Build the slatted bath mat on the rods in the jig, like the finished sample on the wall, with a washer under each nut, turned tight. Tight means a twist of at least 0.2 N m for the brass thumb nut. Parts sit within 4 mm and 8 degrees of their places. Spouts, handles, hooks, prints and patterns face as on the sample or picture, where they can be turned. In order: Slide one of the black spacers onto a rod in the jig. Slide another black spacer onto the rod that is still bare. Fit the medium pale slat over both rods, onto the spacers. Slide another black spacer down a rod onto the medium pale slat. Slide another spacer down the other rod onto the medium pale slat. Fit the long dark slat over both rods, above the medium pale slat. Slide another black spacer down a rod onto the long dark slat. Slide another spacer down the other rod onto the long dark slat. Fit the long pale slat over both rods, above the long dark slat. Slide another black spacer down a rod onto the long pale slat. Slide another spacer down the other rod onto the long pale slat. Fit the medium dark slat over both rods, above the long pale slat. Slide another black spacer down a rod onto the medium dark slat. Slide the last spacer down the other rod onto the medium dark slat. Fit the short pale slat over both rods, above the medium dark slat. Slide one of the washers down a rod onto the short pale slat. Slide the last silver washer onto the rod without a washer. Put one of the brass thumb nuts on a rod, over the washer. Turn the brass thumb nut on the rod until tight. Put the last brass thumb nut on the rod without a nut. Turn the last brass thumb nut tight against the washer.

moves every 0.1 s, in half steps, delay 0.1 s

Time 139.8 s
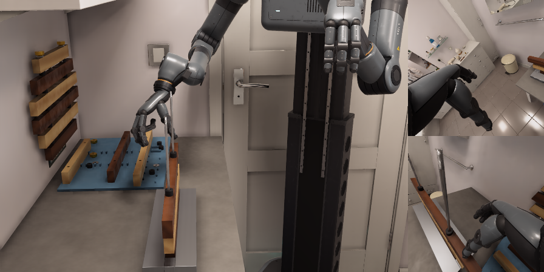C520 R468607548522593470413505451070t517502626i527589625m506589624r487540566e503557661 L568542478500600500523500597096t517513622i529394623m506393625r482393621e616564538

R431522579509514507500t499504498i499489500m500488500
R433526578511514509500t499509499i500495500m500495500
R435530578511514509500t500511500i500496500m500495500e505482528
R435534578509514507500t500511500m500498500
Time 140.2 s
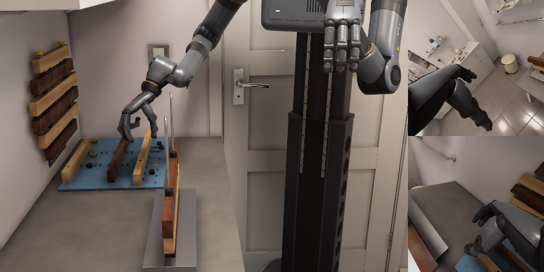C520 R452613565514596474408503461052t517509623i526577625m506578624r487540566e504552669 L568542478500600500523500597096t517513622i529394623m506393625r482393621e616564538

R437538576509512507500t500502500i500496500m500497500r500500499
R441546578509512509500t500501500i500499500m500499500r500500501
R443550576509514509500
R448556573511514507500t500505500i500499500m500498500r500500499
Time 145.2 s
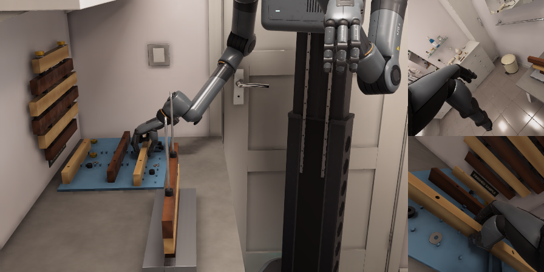C520 R446649625487599499401487497016t516530623i525563625m506563624r487540560e536558673 L568542478500600500523500597096t517513622i529394623m506393625r482393621e616564538

R500436500e497470536
R499416494r500501499e496466541
R499414470e488476527
R497426442e478496504
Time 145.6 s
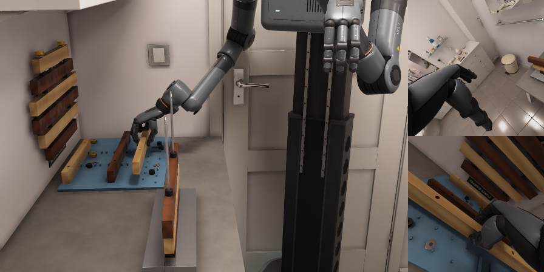C520 R446636624487599499401487497016t517530623i525562625m506563624r487541557e536552680 L568542478500600500523500597096t517513622i529394623m506393625r482393621e616564538

R492442418e470514483
R491452406e465526465
R491456402e464532455
R493456404e463532451
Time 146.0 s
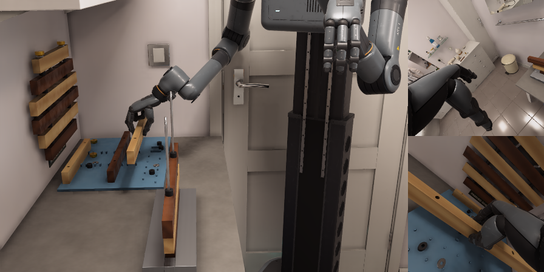C520 R445623608487599499401487497016t517530624i525562625m506563624r487542557e530554677 L568542478500600500523500597096t517513622i529394623m506393625r482393621e616564538

R496450408e463530447
R498446412e465528445
R498440414e467524443
R500434418e467520443
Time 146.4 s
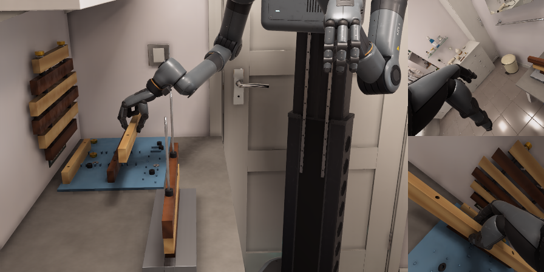C520 R443613588487599500401487497016t517530624i525562625m506563624r487542557e522561666 L568542478500600499523500597096t517513622i529394623m506393625r482393621e616564538

R505430423e467516443
R507426427e466514441
R510420433
R510416439
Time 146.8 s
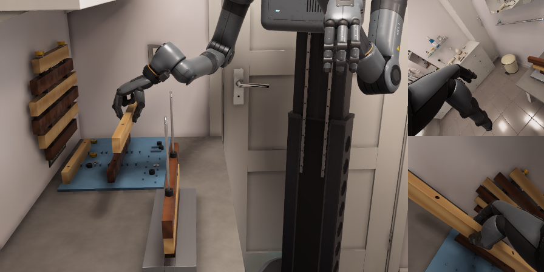C520 R444597570487599500401487497016t517530624i525562625m506563624r487542557e515565653 L568542478500600500523500597096t517513622i529394623m506393625r482393621e616564538

R515414440
R519416440
R522420438e467496427
R528424433e469492423
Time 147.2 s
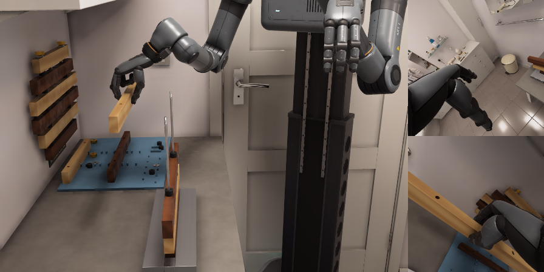C520 R447579557486599500401486497016t517530624i525562625m506563624r487542557e508566638 L568542478500600499523500597096t517513622i529394623m506393625r482393621e616564538

R536432428e476490416
R541440426
R547450423
R553458421
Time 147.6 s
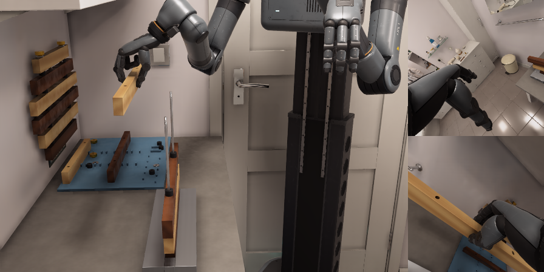C520 R454564542486599500401486497016t517530624i525562625m506563624r487542557e503564619 L568542478500600499523500597096t517513622i529394623m506393625r482393621e616564538

R557466418
R559474418
R561478420
R561480420498500498500
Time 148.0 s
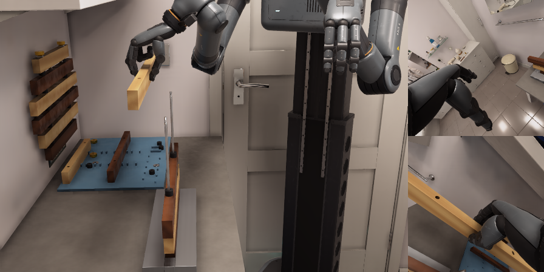C520 R466557524486599500401486497016t517530624i525562625m506563624r487542557e505560601 L568542478500600499523500597096t517513622i529394623m506393625r482393621e616564538

R557490424
R550502435
R532514459
R514522483
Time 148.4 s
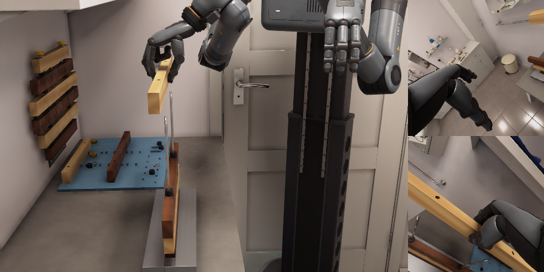C520 R479555507487599500401487497016t517530624i525562625m506563624r487542557e511555587 L568542478500600500523500597096t517513622i529394623m506393625r482393621e616564538

R504516498
R500506502
hold
hold
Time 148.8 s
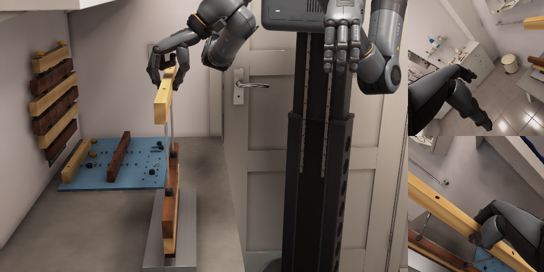C520 R481559505487599499401487497016t517530624i525562625m506563624r487542557e512555586 L568542478500600500523500597096t517513622i529394623m506393625r482393621e616564538

hold
hold
hold
hold
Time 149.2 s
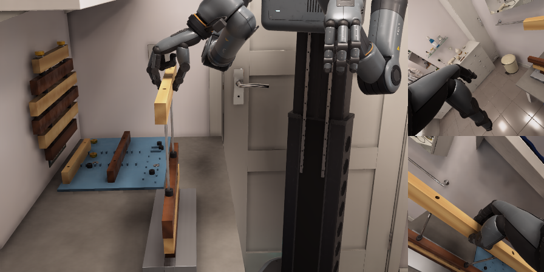C520 R481559504487599499401487497016t517530624i525562625m506563624r487542557e512555586 L568542478500600500523500597096t517513622i529394623m506393625r482393621e616564538

hold
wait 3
R500500502
R500504502
R500508502
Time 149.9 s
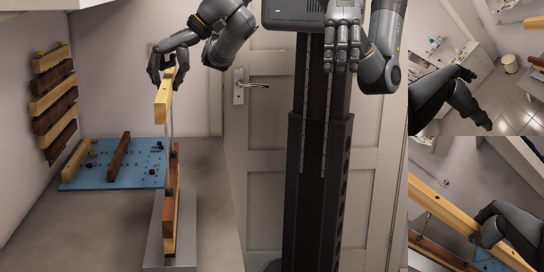C520 R481559505487599499401487497016t517530624i525562625m506563624r487542557e512555586 L568542478500600500523500597096t517513622i529394623m506393625r482393621e616564538

R500510502502500498500
R500510502
R500508500
R502508500
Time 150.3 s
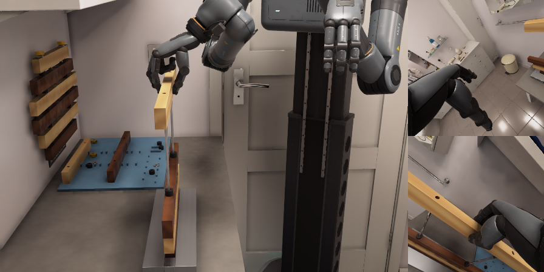C520 R480562505488599500401488497016t517530624i525562625m506563624r487542557e513556587 L568542478500600500523500597096t517513622i529394623m506393625r482393621e616564538

R502508502
R500508502
R500508500
R500510500
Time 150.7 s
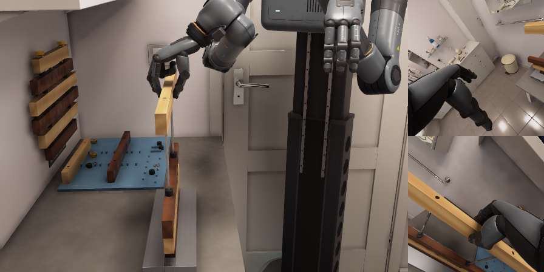C520 R481564505488599500401488497016t517530624i525562625m506563624r487542557e513556588 L568542478500600500523500597096t517513622i529394623m506393625r482393621e616564538

R500510500
R500508502
R502508502
R502510502
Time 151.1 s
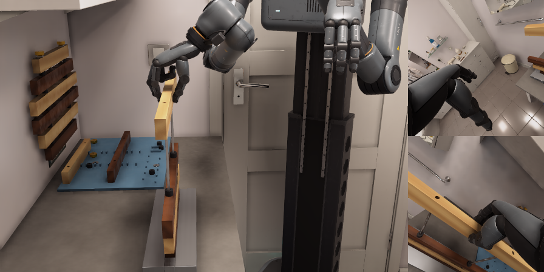C520 R480566505488599500401488497016t517530624i525562625m506563624r487542557e513557589 L568542478500600500523500597096t517513622i529394623m506393625r482393621e616564538

R500510500
R500508500
R500494500
hold
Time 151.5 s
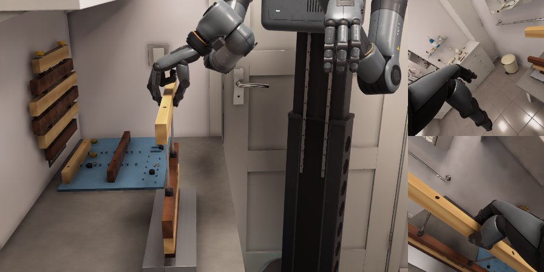C520 R481569505488599500401488497016t517530624i525562625m506563624r487542557e514558589 L568542478500600500523500597096t517513622i529394623m506393625r482393621e616564538

hold
R502498502
hold
hold
R500492500
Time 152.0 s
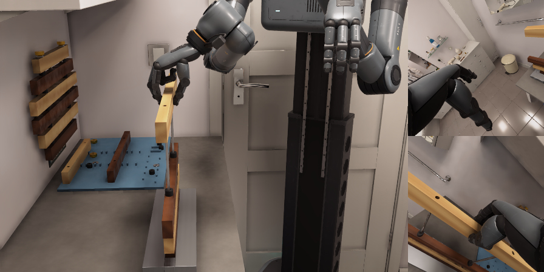C520 R481568505488599500401488497016t517530624i525562625m506563624r487542557e514557589 L568542478500600500523500597096t517513622i529394623m506393625r482393621e616564538

R500488500
hold
hold
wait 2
R500496502
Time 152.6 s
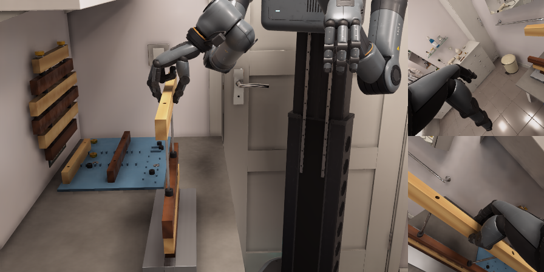C520 R481567505488599500401488497016t517530624i525562625m506563624r487542557e514557589 L568542478500600500523500597096t517513622i529394623m506393625r482393621e616564538

R500496502500498498500
hold
R502500500
R502504500
